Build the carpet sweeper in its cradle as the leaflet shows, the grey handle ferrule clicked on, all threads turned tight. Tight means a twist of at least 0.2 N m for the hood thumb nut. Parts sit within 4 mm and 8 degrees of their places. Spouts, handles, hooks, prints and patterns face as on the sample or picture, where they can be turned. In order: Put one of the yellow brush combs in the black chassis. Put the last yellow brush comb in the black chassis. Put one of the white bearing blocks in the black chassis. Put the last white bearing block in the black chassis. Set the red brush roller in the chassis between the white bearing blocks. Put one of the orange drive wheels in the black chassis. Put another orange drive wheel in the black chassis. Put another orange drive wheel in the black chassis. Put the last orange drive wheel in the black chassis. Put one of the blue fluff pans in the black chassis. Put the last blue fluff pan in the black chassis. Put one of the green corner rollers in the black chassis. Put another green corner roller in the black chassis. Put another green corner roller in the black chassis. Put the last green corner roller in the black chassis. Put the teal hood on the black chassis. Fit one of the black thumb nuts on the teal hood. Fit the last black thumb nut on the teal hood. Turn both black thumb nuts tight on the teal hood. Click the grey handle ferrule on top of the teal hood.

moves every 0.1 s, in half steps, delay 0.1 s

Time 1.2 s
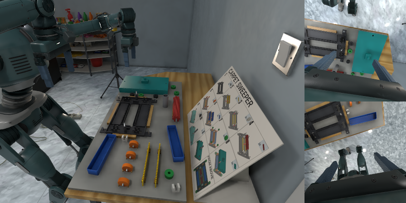C534 R422566387500600500482500402110e393524319 L470585470500600500519500598110e431548532

hold
B505501501
B516502504
B531505508
B544507511
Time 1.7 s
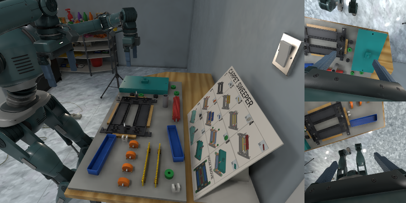C534 R426566388500600500482500402110e397524319 L474584471500600500518500598110e434548532

B552508513
B553508513
B548508512
B538506509
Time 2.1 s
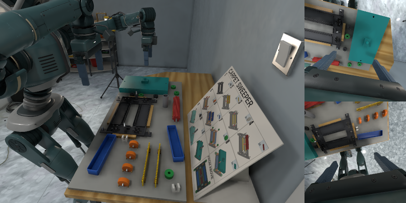C534 R451566390500600500486500401110e422524320 L496585475500600500515500599110e451548535

B524504506
hold
hold
hold
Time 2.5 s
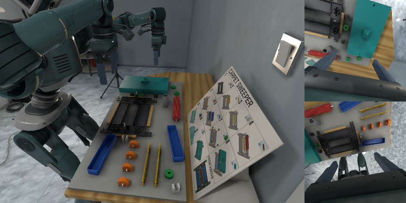C534 R461566392499600500488500401110e437524322 L505585478500600500513500599110e461548537

hold
hold
hold
hold
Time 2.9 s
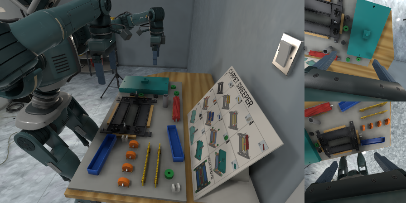C534 R460566392500600500488500401110e436524322 L504585477500600500513500599110e461548536

R507500492500508500460 L506500500500492500460
R518500483500518500460 L513500501500484500460
R525500476500526500460 L519500501500476500460
R532500470500532500460 L524500503500470500460
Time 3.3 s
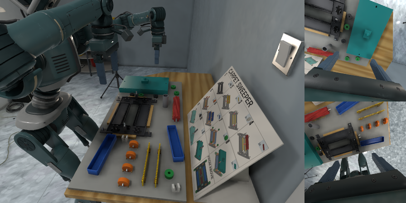C534 R463566389500600500479500402093e435525321 L506585477500600500505500600091e461548536

R536502465500538500460 L528500505500466500463
R538502466500538500460 L529502503500464500500
R538500466500538500460 L527502502500464500500
R536500465498538499460e490496494 L527500502500464500500
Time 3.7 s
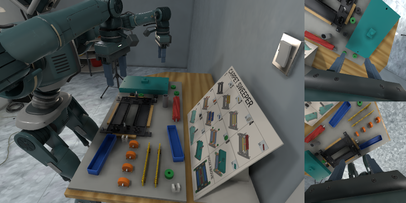C534 R471566382499600500452500412057e433526318 L512585478500600500478500598055e463548533

R536500465498536499463 L529500503500466500500
R536500465500536500500 L529500503501466498500
R536500465500538500500 L526508504501466498500
R537500468500538500500 L523518503500470500500
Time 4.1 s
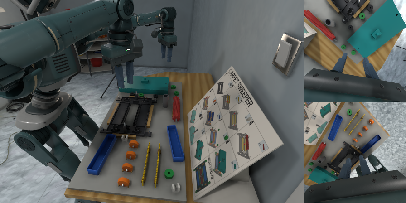C534 R479566374499600500429500429021e432526317 L518585479500600500453500588049e465548530

R537500468500538500500 L518536503500476500500
R536500465498538499500 L513552501500484500500
R536500465498538499500 L506550500500492500500
R536500465501536498500 L502538501
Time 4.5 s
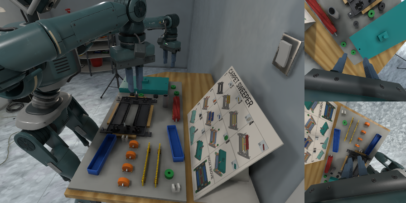C534 R487566366499600500412499453015e432527317 L522594479499600500439499580049e467551529

R536502465501536498500 L500520500
R536500465498538499500e504494506 L500506500
R537500468498538499500e507492509
R537502468500536500500
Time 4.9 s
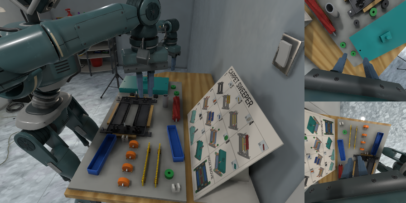C534 R494566358500600500402500481015e433527317 L522597479500600500439500579049e467553529

R535516467500536500500
R532532470500534500500
R524546477500524500500
R514556486498514499500
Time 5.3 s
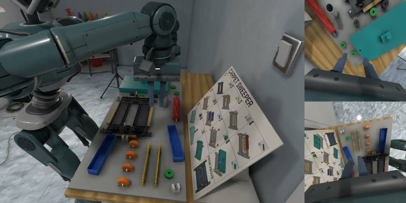C534 R502571352499600501400499507015e435528319 L522597479500600500439500579049e467553529

R507554492499508497500
R502550496
R500546500
R500542500500500500500
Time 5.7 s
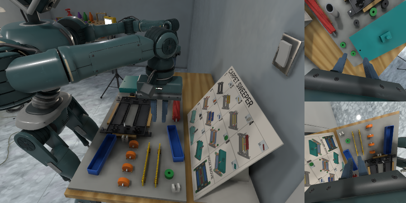C534 R503583350500600500401500512015e436533317 L522597479500600500439500579049e467553529

R500540500
R500538500
R500538500e501508498
R498540499
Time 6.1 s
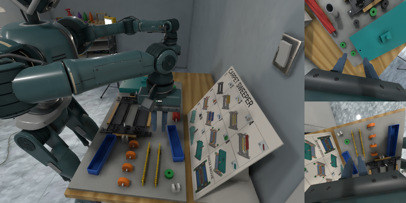C534 R503592350500600500401500512015e436537316 L522597479500600500439500579049e467553529

R499540502
R500540500
R500540500
R500538500
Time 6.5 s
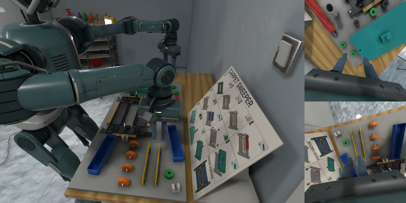C534 R503601350500600500401500512015e436540316 L522597479500600500439500579049e467553529

R498540499
R500540500
R500540500
R499538502
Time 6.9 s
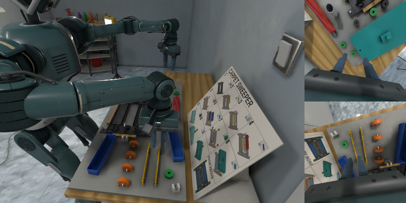C534 R503610350500600500401500512015e437544315 L522597479500600500439500579049e467553529

R499538502
R500538500
R500536500
R500532500
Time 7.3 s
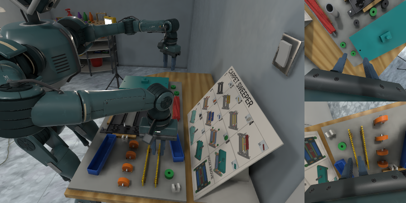C534 R503618350500600500401500512015e438547315 L522597479500600500439500579049e467553529

R500518500
hold
hold
R498500499
hold
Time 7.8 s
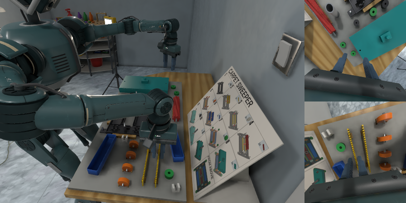C534 R503622350500600500401500512015e439549316 L522597479500600500439500579049e467553529

hold
hold
R500514500502500501500
R502530501e503504503
R500534500e505508504
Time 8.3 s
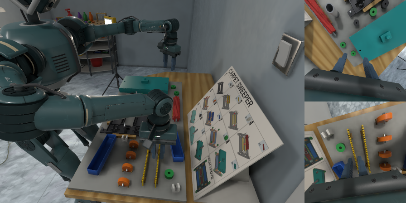C534 R503623350500600500401500512015e438550316 L522597479500600500439500579049e467553529

R502528501
R500518500
R500506500
hold
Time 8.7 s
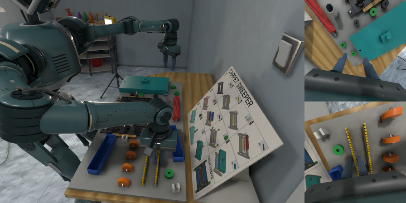C534 R503629350500600500401500512015e440552316 L522597479500600500439500579049e467553529

R500500500501500498484
hold
hold
hold
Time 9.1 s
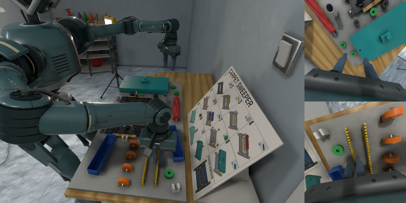C534 R503629350501600501401500512004e439552316 L522597479500600500439500579049e467553529

R500496500
R500480500
R498458504
R491434516
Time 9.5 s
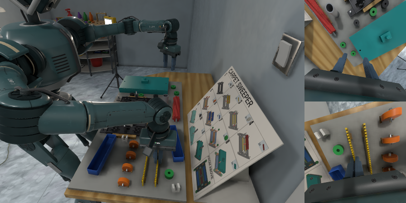C534 R503627350501600501401500512003e439551316 L522597479500600500439500579049e467553529

R485420531
R473434556499500502500
R463456576
R458478587e514474519
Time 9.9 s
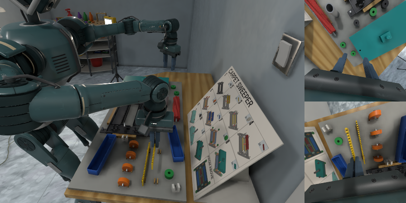C534 R500612357500600501401500512003e438545316 L522597479500600500439500579049e467553529

R455492590
R454498591
R454500591
R454500591
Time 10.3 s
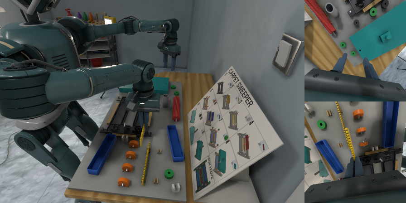C534 R490609377500600500401500512003e442540321 L522597479500600500439500579049e467553529

R454502591
R454502591
R454500591e535488557
R454500591e535488564
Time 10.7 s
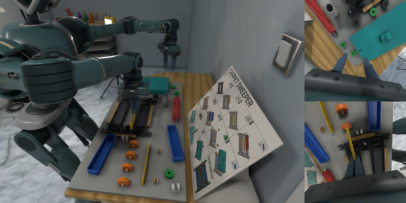C534 R480610397500600500401500512003e450539330 L522597479500600500439500579049e467553529

R456502588e532494565
R462516577502500501500e528502563
R468530563
R480542539
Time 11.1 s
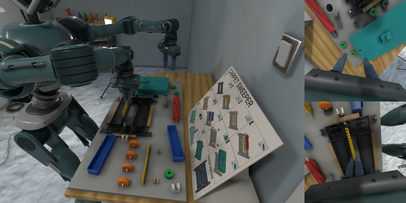C534 R471611417500600500401500512003e457538345 L522598479500600500439500579049e467553529

R490546520
R496540509
R498530504
R500518500
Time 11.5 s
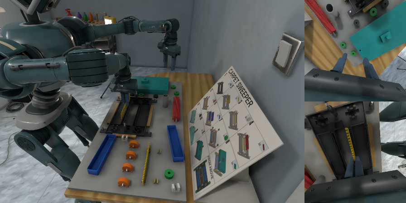C534 R468620423500600500401500512003e460542351 L522597479500600500439500579049e467553529

hold
hold
hold
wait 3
R498508499
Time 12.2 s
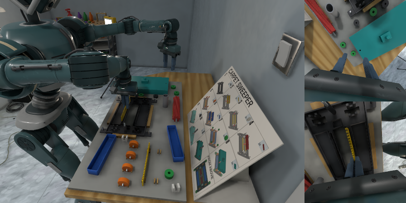C534 R468623423500600500401500512003e461544351 L522597479500600500439500579049e467553529

R498514499498500499500
R498516499
R500514500
R500514500
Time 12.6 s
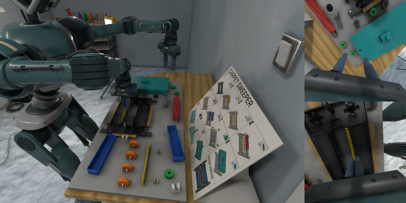C534 R468625422500600499401500512003e461545352 L522597479500600500439500579049e467553529

R500512500
hold
hold
R500500500500500500513
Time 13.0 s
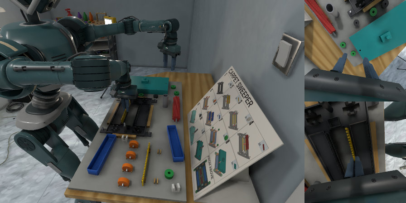C534 R468627422500600499401500512003e461546352 L522597479500600500439500579049e467553529

hold
hold
hold
R500498500
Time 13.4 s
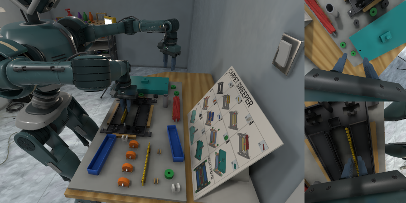C534 R468627422500600499401500512016e461546352 L522597479500600500439500579049e467553529

R501480498
R504462491
R512466466
R522478442
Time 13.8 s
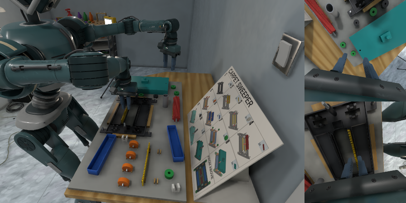C534 R469622421500600499401501512016e460544351 L522597479500600500439500579049e467553529

R531488420
R534496406
R536500400e458494427
R538502401
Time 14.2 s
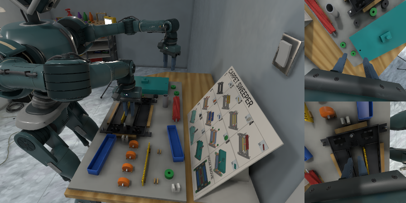C534 R475620402500600500401500512016e454543336 L522597479500600500439500579049e467553529

R537500403
R537500403
R538500401
R536502400
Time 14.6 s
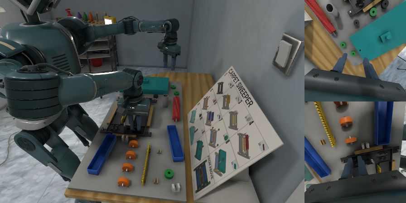C534 R483620380500600500401500512016e444543322 L522597479500600500439500579049e467553529

R535502402
R536500407
R531500418e476500479
R525502434
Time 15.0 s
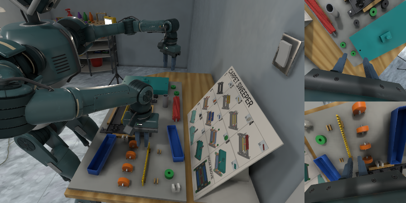C534 R491620359500600500401500512016e435545313 L522597479500600500439500579049e467553529

R516512461
R507520483
R502514494
hold
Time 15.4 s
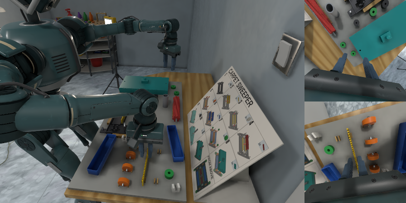C534 R493623351500600500401500512016e433546311 L522598479500600500439500579049e467553529

hold
hold
hold
R500512500
R502526501
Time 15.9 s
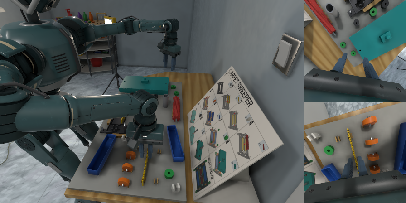C534 R493623351500600500401500512016e433547311 L522597479500600500439500579049e467553529

R500530500
R500526500
R500516500
hold
